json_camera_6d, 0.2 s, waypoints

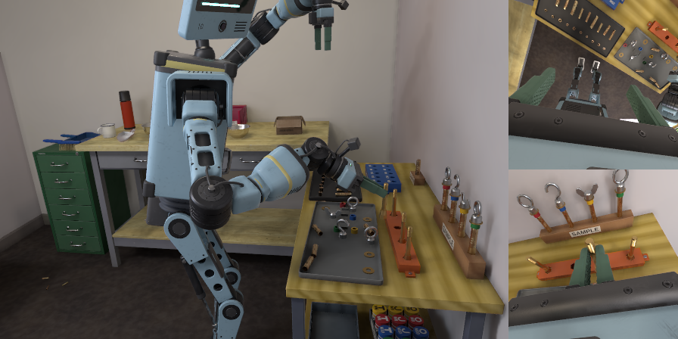R 336 57 998, 88 47 0, -17 33 -93, 10. L 240 -431 1324, 6 95 32, 10 31 -94, 110. Base. Camera 558, -6 -95 -31
{"right": {"position": [0.336, 0.057, 0.998], "rotation": [0.436, -0.822, -0.366, -0.168, 0.326, -0.930], "gripper": 0.010}, "left": {"position": [0.240, -0.431, 1.324], "rotation": [0.992, -0.094, 0.078, 0.104, 0.310, -0.945], "gripper": 0.110}, "base": [0.000, 0.000, 0.000]}

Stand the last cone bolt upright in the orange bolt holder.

{"right": {"position": [0.338, 0.056, 1.003], "rotation": [0.412, -0.830, -0.376, -0.184, 0.328, -0.926], "gripper": 0.000}, "left": {"position": [0.239, -0.431, 1.324], "rotation": [0.992, -0.094, 0.078, 0.104, 0.310, -0.945], "gripper": 0.110}, "base": [0.000, 0.000, 0.000]}
